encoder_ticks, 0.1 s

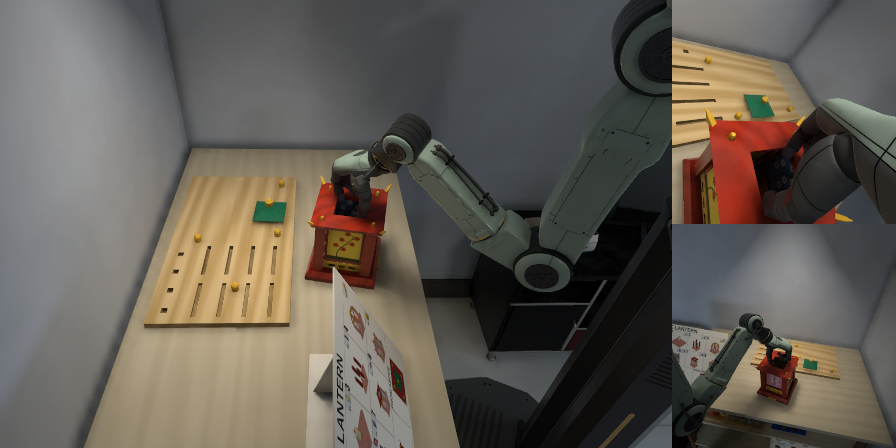R joints -1 -2 131 -20 -95 21, 508 -47 188, -1 -5 -100, 88 -48 2, 30, tips 20 24 149, 19 93 150, 8 52 90, -13 48 80. Torso joints 708. Base. Camera 228 728 846, 28 -70 -66, -91 -40 3
2032,2023,3534,1819,967,2289,30,20,24,149,19,93,150,8,52,90,-13,48,80,708,0,0,2048

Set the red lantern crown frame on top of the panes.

2032,2021,3534,1819,968,2289,22,20,27,148,20,83,150,8,52,90,-13,48,80,708,0,0,2048
